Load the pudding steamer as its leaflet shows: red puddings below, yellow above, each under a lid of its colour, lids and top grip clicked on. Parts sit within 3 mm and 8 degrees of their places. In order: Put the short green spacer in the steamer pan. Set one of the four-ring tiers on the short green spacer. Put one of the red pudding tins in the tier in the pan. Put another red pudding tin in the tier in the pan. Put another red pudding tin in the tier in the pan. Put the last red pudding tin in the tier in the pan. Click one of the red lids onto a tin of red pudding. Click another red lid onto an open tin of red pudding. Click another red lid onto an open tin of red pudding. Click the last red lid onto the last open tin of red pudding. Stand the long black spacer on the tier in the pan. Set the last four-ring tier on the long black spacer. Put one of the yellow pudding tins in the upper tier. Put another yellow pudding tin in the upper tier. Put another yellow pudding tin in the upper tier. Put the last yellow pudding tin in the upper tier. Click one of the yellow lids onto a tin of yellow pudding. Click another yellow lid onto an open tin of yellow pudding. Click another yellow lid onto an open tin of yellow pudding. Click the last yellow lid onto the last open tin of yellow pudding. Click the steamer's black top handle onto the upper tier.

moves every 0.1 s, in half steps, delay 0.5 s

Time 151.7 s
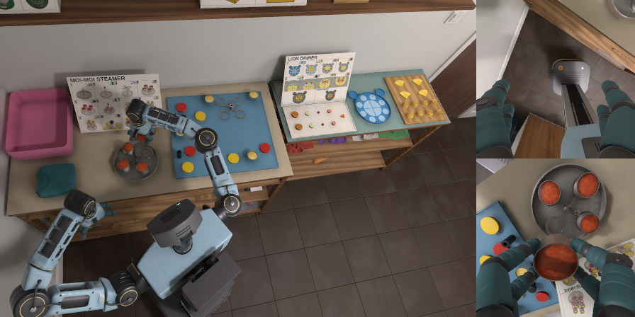C564 R439848438500600500403500525036t519474630i519527631m481524630r481476630e511801412 L416815329500600500574500567112t519566631i519434631m481434631r481566631e392779259

R503588500
R504600499e502536506
R504600499e501538504
R503592497
R503580497
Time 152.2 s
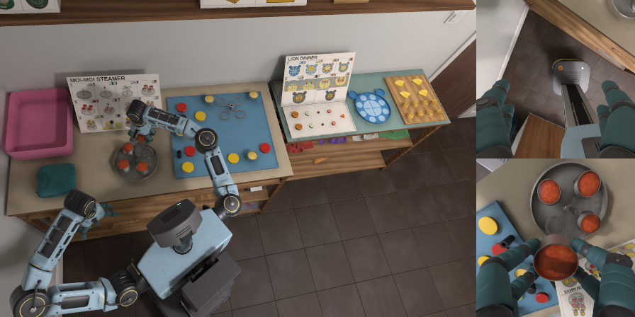C564 R439852438500600500403500525036t519474630i519527631m481524630r481476630e511804413 L416815329500600500574500567112t519566631i519434631m481434631r481566631e392779259

R503562497
R502544499i501477492m501480493r501519494
R502524499i501477492m501480493r501519494
Ri501477492m501480493r501519494
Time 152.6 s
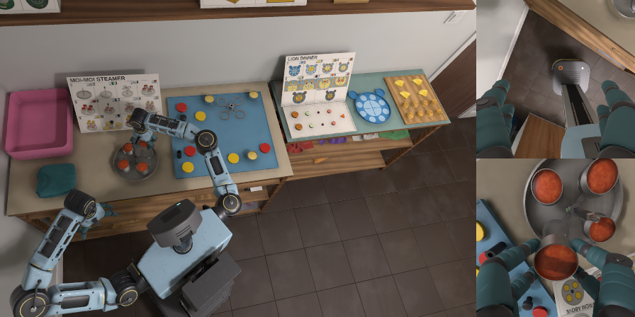C564 R439869439500600500403500525036t519474630i519527631m481524630r481476630e512810414 L416815329500600500574500567112t519566631i519434631m481434631r481566631e392779259

Ri501477492m501480493r501519494
Ri501477492m501480493r501519494
Ri501477492m501480493r501519494
R502500499i501477492m501480493r501519494
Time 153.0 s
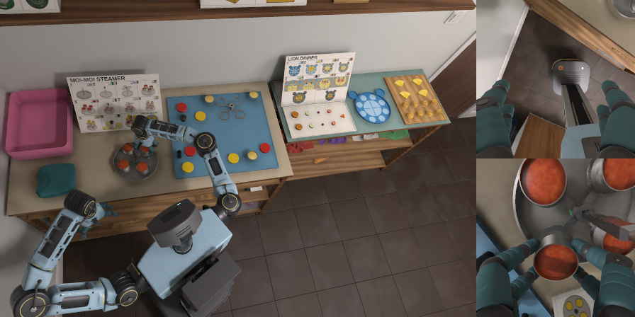C564 R439880439500600500403500525036t519474630i519527631m481524630r481476630e511815414 L416815329500600500574500567112t519566631i519434631m481434631r481566631e392779259

R502504499i501477492m501480493r501519494
R502508499i501477492m501480493r501519494
R502510499i501477492m501480493r501519494
R502512499i501477492m501480493r501519494
R503512497i501477492m501480493r501519494
R503512497i501477492m501480493r501519494
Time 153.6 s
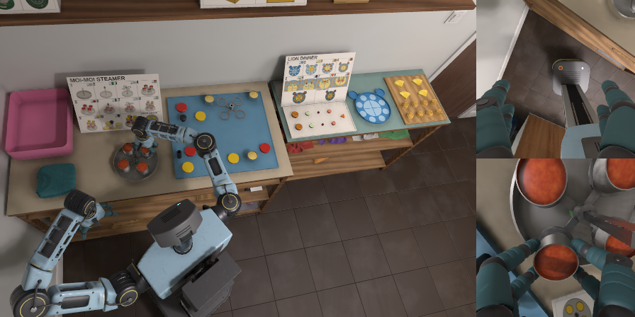C564 R439881439500600500403500525036t519474630i519527631m481524630r481476630e511815414 L416815329500600500574500567112t519566631i519434631m481434631r481566631e392779259

R504512499i501477492m501480493r501519494
R503512500i501477492m501480493r501519494
R502512499i501477492m501480493r502519494
Ri501477492m502480493r502519494
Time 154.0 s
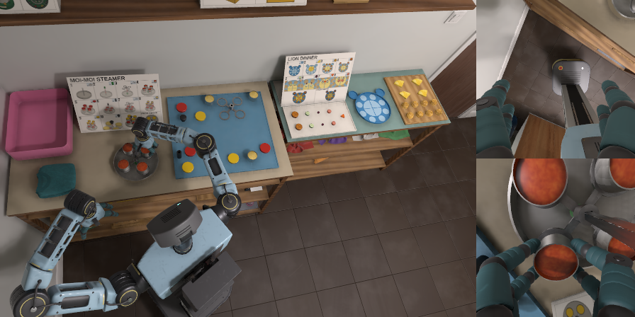C564 R439883439500600500403500525036t519474630i519527631m481524630r481476630e511816414 L416815329500600500574500567112t519566631i519434631m481434631r481566631e392779259

Ri502476492m502480493r502519494
Ri502477492m502480493r502519494
Ri502477492m502480493r502519494
Ri502477492m502480493r502519494
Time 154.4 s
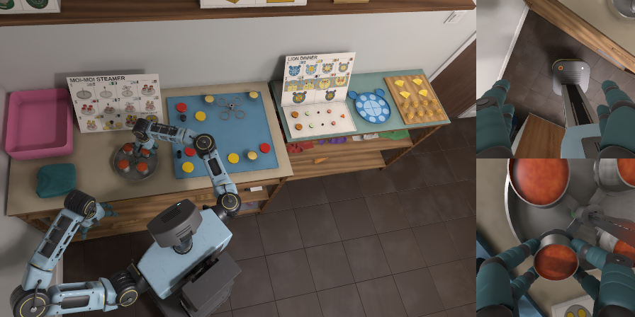C564 R439886439500600500403500525036t519474630i519527631m481524630r481476630e511818414 L416815329500600500574500567112t519566631i519434631m481434631r481566631e392779259

Rt499509498i501484496m501487496r501513497
Rt500502499i500496499m500497499r500503499
Rt500498500i500502500m500502500r500499500
Rt500497500i500504500m500503500r500497500
Rt500494500i500506500m500507500r500493500
Rt500490500i500510500m500512500r500488500
Ri500507500
Rt500496501m500506501r500494501
hold
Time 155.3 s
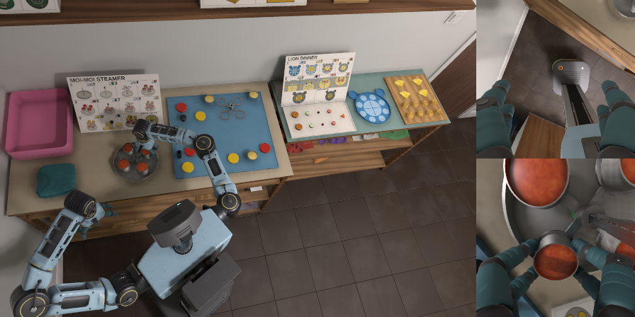C564 R439887439500600500403500525040t519472630i519528631m481526630r481474630e511818414 L416815329500600500574500567112t519566631i519434631m481434631r481566631e392779259

hold
R504490499
R504462499
R513430500500502500500t499500500e517464504
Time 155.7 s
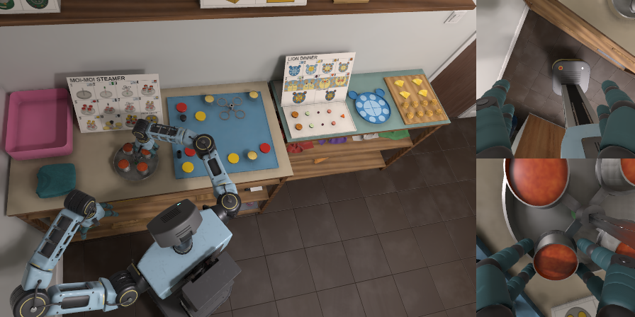C564 R439887439500600500403500525057t519463630i519536631m481536630r481464631e511818414 L416815329500600500574500567112t519566631i519434631m481434631r481566631e392779259

R535406504500506500500e539454512
R566408510500512500500e569452517
R605446519500518500500e600472523
R633490524499524498500e623492519
R649518528499526498500e631506513
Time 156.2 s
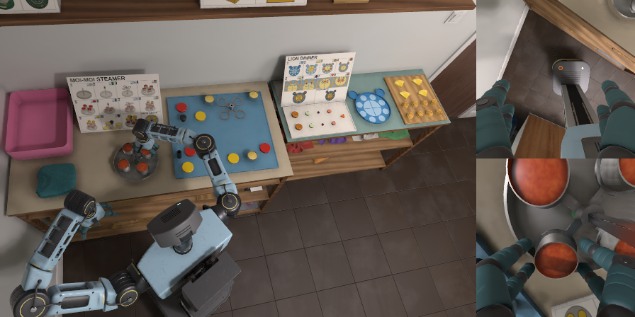C564 R439883439500600500403500525058t519463631i519537631m481537631r481463631e512815415 L416815329500600500574500567112t519566631i519434631m481434631r481566631e392779259

R654528527499528498500e632510501
R654530527499528498500
R646530524499528498500
R627526521499524498500
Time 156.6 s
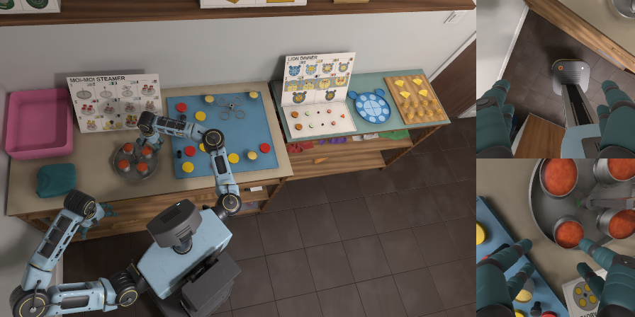C564 R451870441499600501405499532058t518463631i519537631m481537631r481463631e528809418 L416815329500600500574500567112t519566631i519434631m481434631r481566631e392779259

R599520516499518498500
R560512509
hold
R507500499500502497500
